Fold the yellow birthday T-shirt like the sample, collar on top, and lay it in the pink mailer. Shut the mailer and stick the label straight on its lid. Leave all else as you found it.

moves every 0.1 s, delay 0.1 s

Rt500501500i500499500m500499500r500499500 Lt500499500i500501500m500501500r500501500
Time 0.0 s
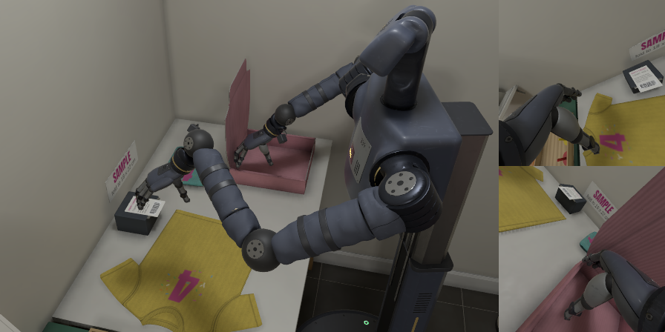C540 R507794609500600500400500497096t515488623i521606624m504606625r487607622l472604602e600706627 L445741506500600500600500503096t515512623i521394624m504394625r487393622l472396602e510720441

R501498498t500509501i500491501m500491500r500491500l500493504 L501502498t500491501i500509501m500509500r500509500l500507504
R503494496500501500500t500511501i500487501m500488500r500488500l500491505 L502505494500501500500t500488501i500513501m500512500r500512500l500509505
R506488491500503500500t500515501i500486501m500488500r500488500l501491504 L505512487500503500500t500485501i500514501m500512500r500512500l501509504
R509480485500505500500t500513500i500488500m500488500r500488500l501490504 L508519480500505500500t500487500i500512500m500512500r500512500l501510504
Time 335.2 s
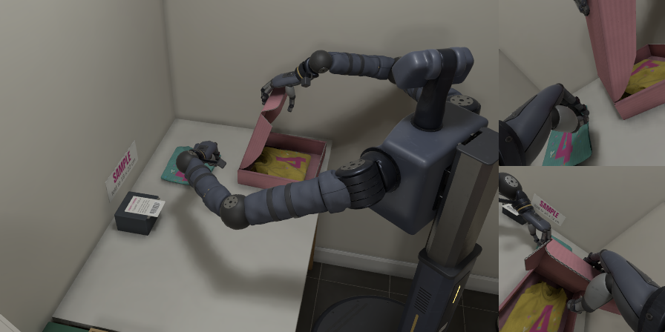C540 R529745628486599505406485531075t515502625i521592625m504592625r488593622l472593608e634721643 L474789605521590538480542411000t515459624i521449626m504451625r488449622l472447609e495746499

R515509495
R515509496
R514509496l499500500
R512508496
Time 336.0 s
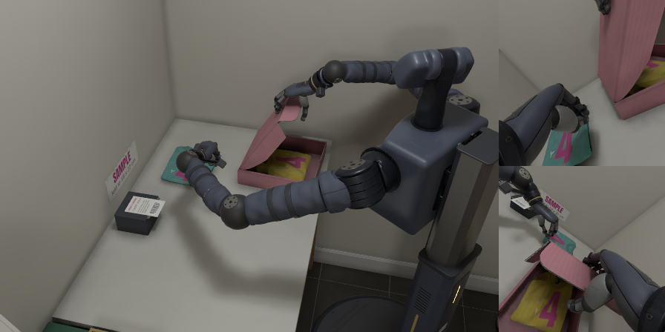C540 R539751624486599505406486531075t515502625i521592625m504592625r488593622l472592608e642725645 L474789605521590538480542411000t515459624i521449626m504451625r488449622l472447609e495746499

hold
Rm500498500
hold
R501500500t500495500i500504500m500503500r500504500l500506498
R502500499t500487499i500512499m500514499r500512500l500508497
R504501499t500487498m500516499r500510500l499511494
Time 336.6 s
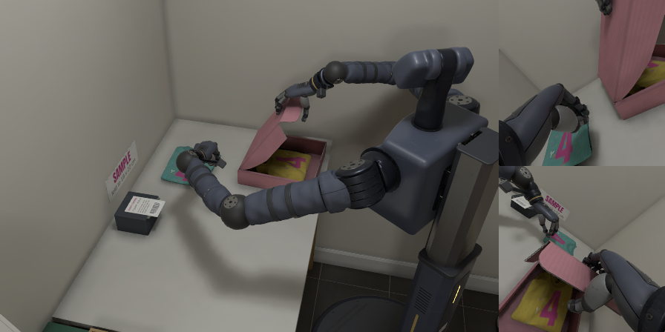C540 R540751624487599505406486531080t515499625i521595626m504594625r488595622l472595607e642725645 L474789605521590538480542411000t515459624i521449626m504451625r488449622l472447609e495746499

R507503498500500499500m501515499r500508500
R509504497i500504499m500506500r500504500l500503498
R510505497500499499500m500499500r500503500l499504498
R511506497t500499500l500503499
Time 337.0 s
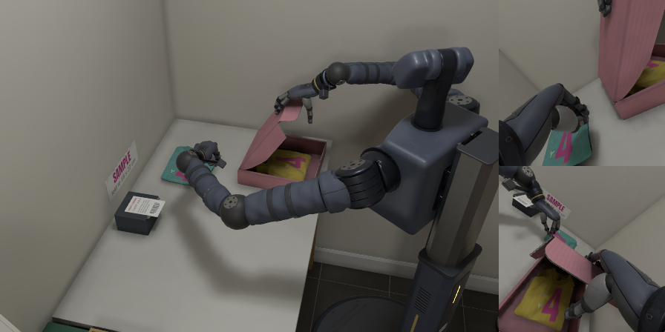C540 R543753623487599505406487531096t515488623i521606624m504610625r488606622l473600604e645725645 L474789605521590538480542411000t515459624i521449626m504451625r488449622l472447609e495746499

R512506496499500498500l499504498e508499501
R511506496i500498501m500498501e508499501
R511506497e508501500
R511507497500500498500m500497501e509502501
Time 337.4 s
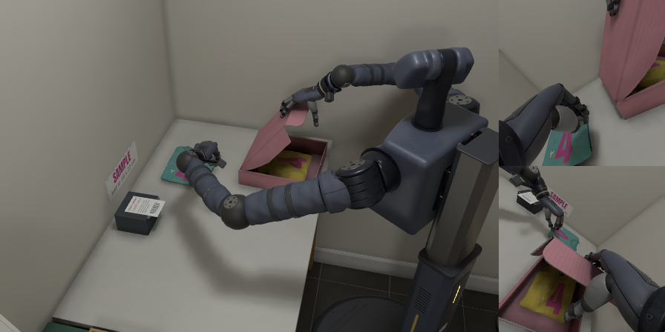C540 R547755622489599504406488531096t515487623i521608623m504608625r488607622l472605602e649726645 L474789605521590538480542411000t515459624i521449626m504451625r488449622l472447609e495746499

R510508497499499498500e506500500
R508508497499499498500i500497501m500497501e506502500
R508508498m500497501
R507508498499500498500m500497501
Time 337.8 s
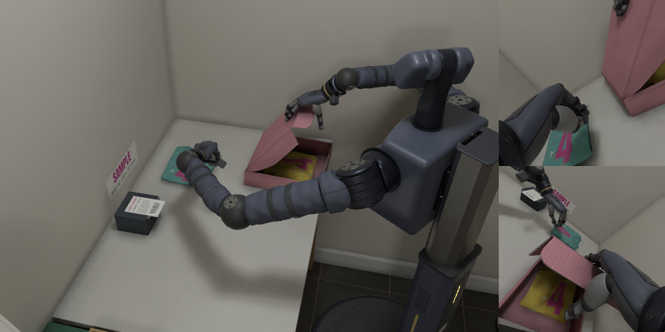C540 R551758620491600504405490530096t515487623i521606624m504607625r488607622l472605602e652726645 L474789605520590538480542411000t515459624i521449626m504451625r488449622l472447609e495746499

R507508498i499497501m500496501
R507509498
R505508499499500497500m500495501
R504507499t500501500i500495501m500494501r500499500
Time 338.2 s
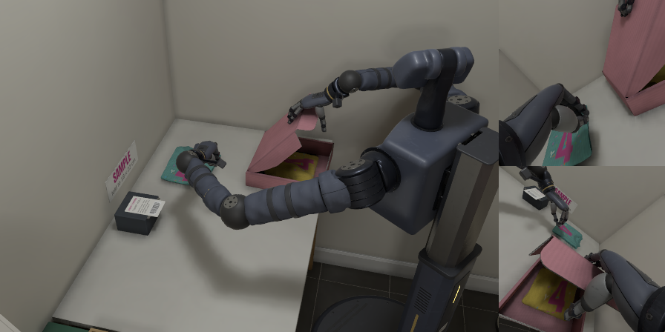C540 R554760620491599503405490530096t515487623i521608623m504609625r488608621l472605602e654727645 L474789605521590538480542411000t515459624i521449626m504451625r488449622l472447609e495746499

Rm500493501
Ri500494501r500498500
R501506500i500494502m500493501
Ri500492503m500493502
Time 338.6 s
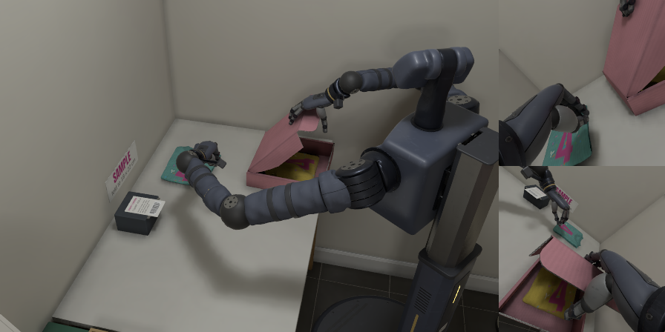C540 R554760619491600503405491530096t515488623i521607623m504608625r488607621l472605602e654727645 L474789605521590538480542411000t515459624i521449626m504451625r488449622l472447609e495746499

Rt501501500i500491503m500493502
Rt501502500i500489503
Ri500488503m500493502r500499501
Rt500502500i500488503r500500501
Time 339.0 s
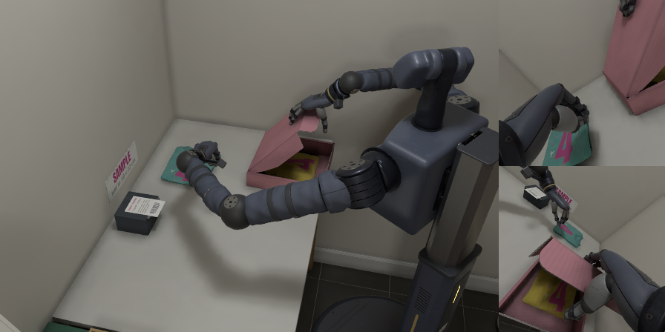C540 R554760620491600504405490530096t516489622i521606624m504607625r488606621l472605602e654727645 L474789605521590538480542411000t515459624i521449626m504451625r488449622l472447609e495746499

Rt500504501i500487503r500501500
Ri500486503m500493501
R501505500
hold
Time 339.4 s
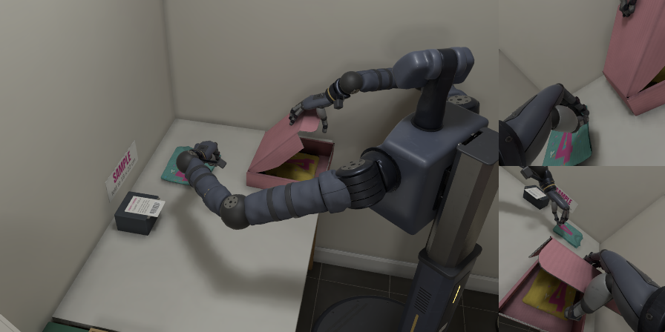C540 R554760619491600504405490530096t516490622i521605624m504606625r488607622l472605602e654727645 L474789605520590538480542411000t515459624i521449626m504451625r488449622l472447609e495746499

hold
hold
hold
Rm500494501
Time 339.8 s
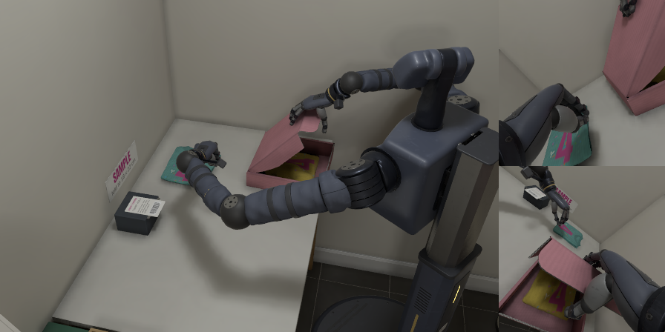C540 R554760619491599504405490530096t516491623i521604624m504606625r488607622l472605602e654727645 L474789605520590538480542411000t515459624i521449626m504451625r488449622l472447609e495746499

hold
hold
Rm500495501
Rt499502501
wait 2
Rt500503501
Rm501495501
hold
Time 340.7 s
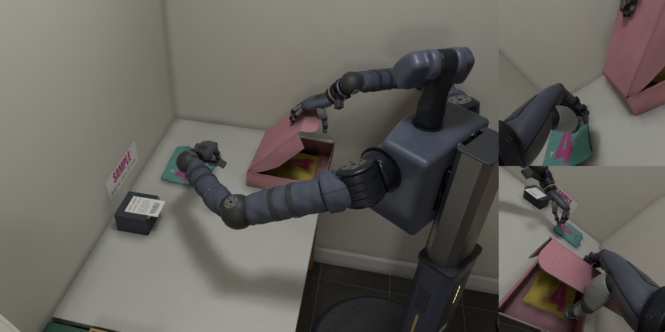C540 R554760619491599503405490530096t516491623i521604624m504606625r488607622l472605602e655728645 L474788605520590538480542411000t515459624i521449626m504451625r488449622l472447609e495746499

hold
hold
hold
Ri499487503
hold
Rm500496500
Rt499501500
hold
hold
hold
Rm500496501
hold
Ri500487503
hold
hold
hold
Rm500495502
hold
Rt500501500
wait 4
Rm500496500
hold
Rt500501500
hold
hold
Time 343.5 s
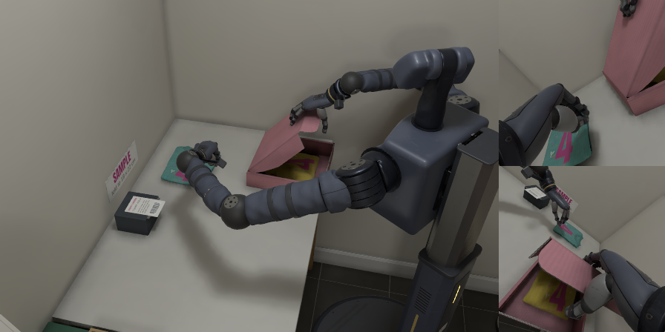C540 R554760619491600503405490530096t515492622i521605624m504607626r488607622l472605602e655728645 L474788605520590538480542411000t515459624i521449626m504451625r488449622l472447609e495746499

hold
hold
hold
hold
hold
hold
hold
hold
Rm500496501
hold
hold
hold
hold
hold
hold
hold
hold
hold
hold
hold
hold
Rm500495501
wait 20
Rt499501500
hold
hold
hold
hold
hold
hold
Rm500496502
Rt500500501
hold
hold
Rt500504501m500495500
Rt500505501
Rt500503501
hold
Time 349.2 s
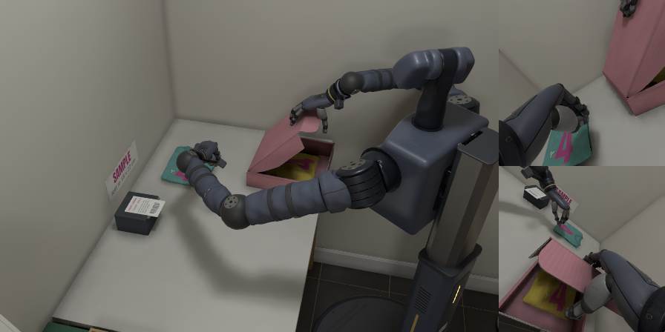C540 R555760619491600503405490530096t516492623i521605624m504606625r488607622l472605602e655728645 L474788605520590538480542411000t515459624i521449626m504451625r488449622l472447609e495746499

Rt500502501
Rt500503501m500496501
hold
hold
Rt500502500
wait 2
Rt500501500
Rt500502501
hold
Ri500487503
hold
Rt500503501
Rm500495500
hold
R500504500499500498500
hold
R500504500500500498500
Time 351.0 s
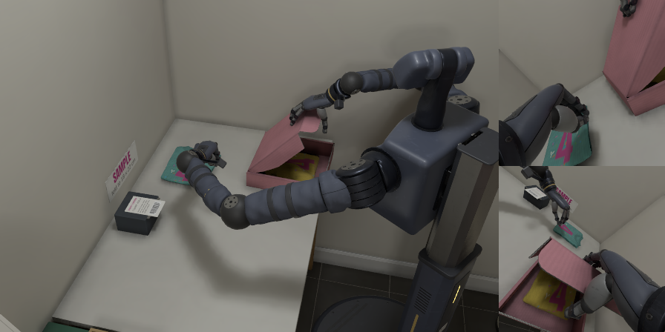C540 R555761619490599503405490530096t516490623i521604624m504606625r488607622l472605602e655728645 L474789605520590538480542411000t515459624i521449626m504451625r488449622l472447609e495746499

R501505500500500499500
R501505500500500499500
R501505500500500499500m501496501
R501505500500500499500
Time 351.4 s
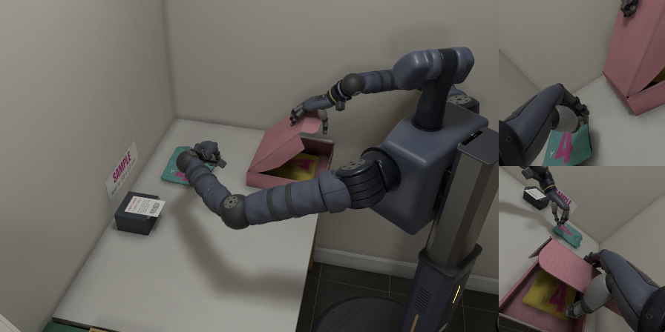C540 R555761619488599505405488529096t516491623i521604624m504606625r488607622l472605602e656729645 L474788605520590538480542411000t515459624i521449626m504451625r488449622l472447609e495746499

R501505500500500500500t499501500
Rm500497501
R501505500500500499500
R501505500500500500500
